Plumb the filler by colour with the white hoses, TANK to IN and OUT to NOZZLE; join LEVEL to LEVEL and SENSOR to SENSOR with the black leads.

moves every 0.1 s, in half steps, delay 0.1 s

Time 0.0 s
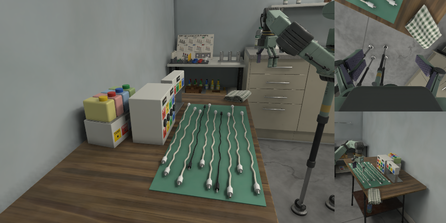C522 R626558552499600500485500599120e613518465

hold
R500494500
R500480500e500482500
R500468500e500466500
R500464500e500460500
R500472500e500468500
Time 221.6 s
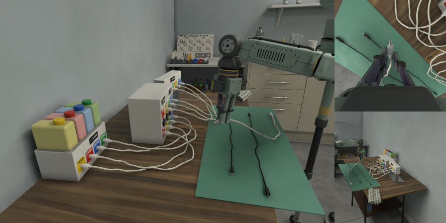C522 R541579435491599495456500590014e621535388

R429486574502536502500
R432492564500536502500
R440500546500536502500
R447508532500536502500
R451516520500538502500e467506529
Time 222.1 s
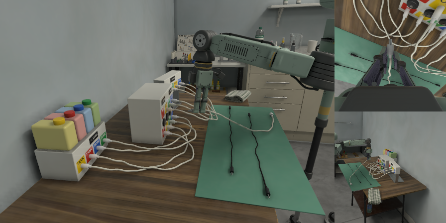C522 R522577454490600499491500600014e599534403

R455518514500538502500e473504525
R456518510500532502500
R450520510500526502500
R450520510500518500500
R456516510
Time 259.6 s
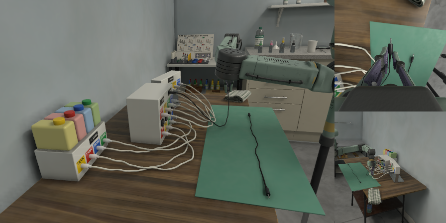C522 R574583539501599510599500488011e551535446

R421468483500464500500e497480470
R421472483500462500500e499480476
R420472485500462500500e501478480
R422472485500462502500
R421472483500462502500
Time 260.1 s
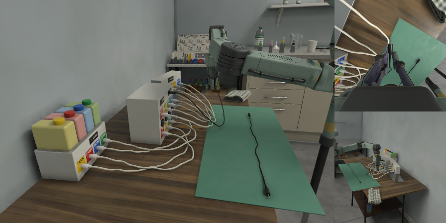C522 R553574534498599510597499522011e550530439

R419472483500462500500
R421472483500464500500
R422472485498464502500e506478500
R426474485498464502500e506478508
R430476488500462502500e506482506
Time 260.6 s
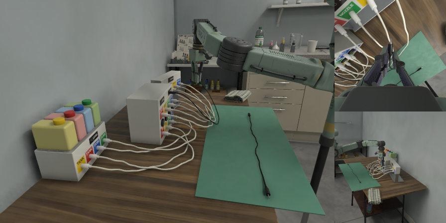C522 R531566530495600508584500554011e551526438

R440484490500462502500
R454492494500462502500
R472502501500464500500
R480510505500464500500
R478514511500468500500
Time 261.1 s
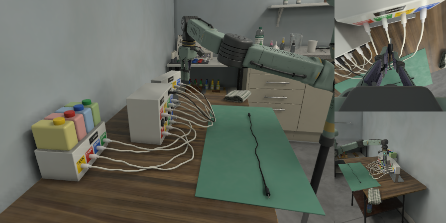C522 R519564528492599506560500580011e552523441

R471514515500474502500
R465512519500484502500
R465508519
R478504513
hold
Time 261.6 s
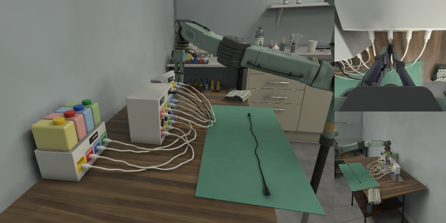C522 R510567533491599505546500589011e554525449

hold
R500500498
R498500500
R494498504500494498500
R488496508500490500500
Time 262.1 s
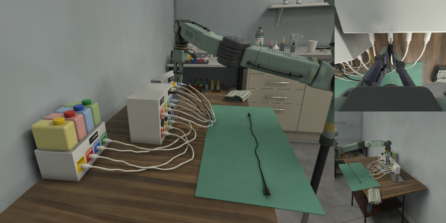C522 R510567533490599505546500589011e554525450

R488498508500492500500
R490500506
R492500504
R494500502
R496500502
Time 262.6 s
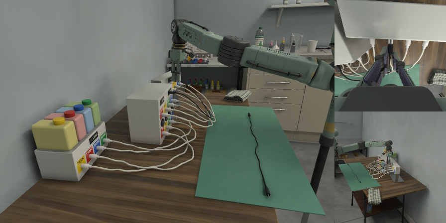C522 R507567534491599504542500591011e555526454

R494500502
hold
hold
hold
R498500500500498500500
R500500500
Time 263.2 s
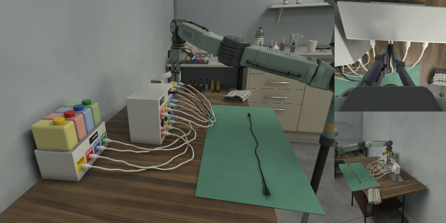C522 R507566535491600504542500591011e555526455

R498500502500498500500
R492500504
R480500511
R471500515
R482500509
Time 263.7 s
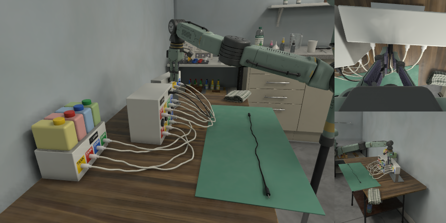C522 R504566536493600503541500591011e558526461

R494502502
R498502500e493492478
R498500500
R498500500
hold
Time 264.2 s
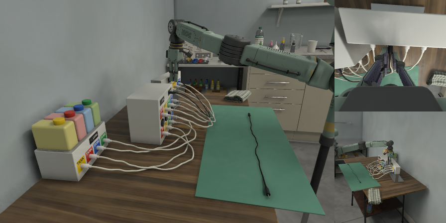C522 R505566536492600504541500591011e557525459

hold
R500500500500500500500
hold
hold
hold
R500500500500500500511
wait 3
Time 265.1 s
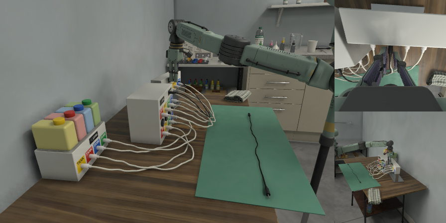C522 R504566536492600504541500591019e557525459

hold
hold
R504490498
R514464492500502500500
R524450487500508502500
R529462483500522500500
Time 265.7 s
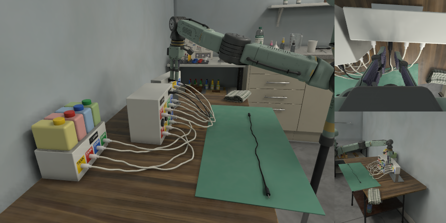C522 R507560535491600504543500590022e557522456

R531484485500532500500
R530498487500536500500
R540502487500538500500e489498458
R552504488500538498500e489500458
R566506488500536498500e490502456
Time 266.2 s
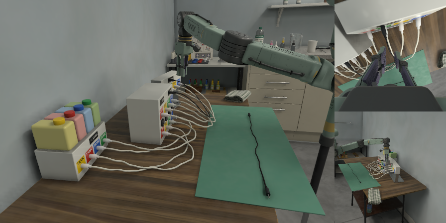C522 R516559531492599507568500574022e554521447

R586512491500536498500e490506456
R596514491500536500500e491508462
R600514491500536500500e493508468
R602514490500538498500e495508474
R602514492500538498500e495512482
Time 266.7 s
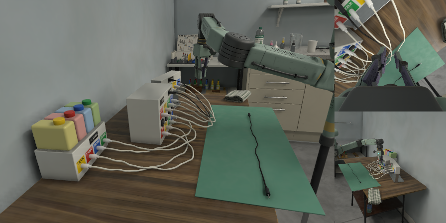C522 R540562528494599509589501547022e552522436

R604514492500538498500e496510492
R602512492500536498500e498506498
R602514490498536498500e498510502
R602514492500538498500e498512508
R600518491500536498500e498514512
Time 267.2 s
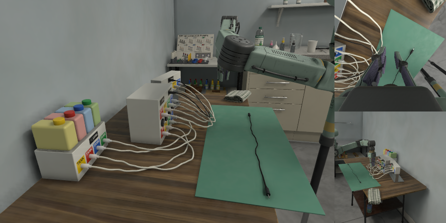C522 R568566526498599510599501513022e551525433

R598528491500534498500e499514518
R592542493498532498500e497520520
R582564493498528498500e497530524
R566580494500520498500e495538518
R550590496500512500500
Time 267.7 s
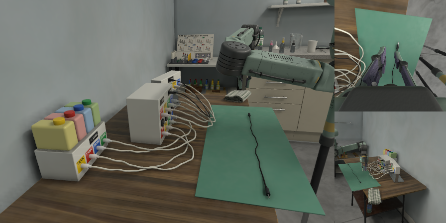C522 R592578524501599510599500484022e550529437

R538586497500508500500
R528568499
R518544499500504498500
R508520498
hold
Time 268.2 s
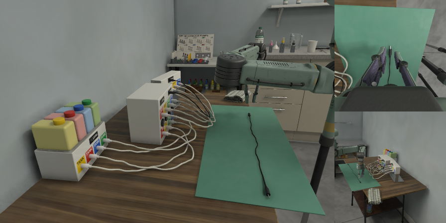C522 R600596523502599510598500478022e549539441

hold
R495526484
R491552468e491520464
R491560466502502500500
R491556470
